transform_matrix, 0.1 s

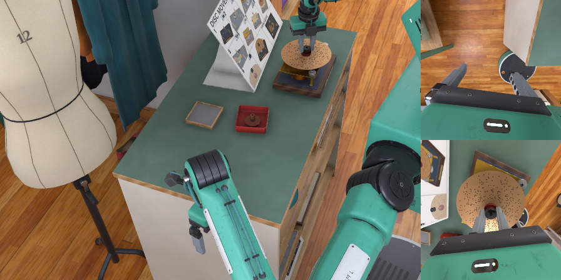R 540 -320 120, 0 0 -100, -73 -68 0, 25. L 348 488 224, 0 0 -100, 0 -100 0, 110. Base. Camera -75 965 1209, 44 -52 -73, -82 -57 -9
right matrix: 0.684 -0.729 -0.004 0.540 -0.729 -0.684 0.002 -0.320 -0.005 0.001 -1.000 0.120; gripper: 0.025
left matrix: 1.000 -0.001 -0.002 0.348 -0.001 -1.000 -0.002 0.488 -0.002 0.002 -1.000 0.224; gripper: 0.110
base: 0.000 0.000 0.000

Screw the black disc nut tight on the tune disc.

right matrix: 0.270 -0.963 -0.007 0.541 -0.963 -0.270 -0.004 -0.319 0.002 0.008 -1.000 0.119; gripper: 0.000
left matrix: 1.000 -0.001 -0.001 0.348 -0.001 -1.000 -0.001 0.488 -0.001 0.001 -1.000 0.224
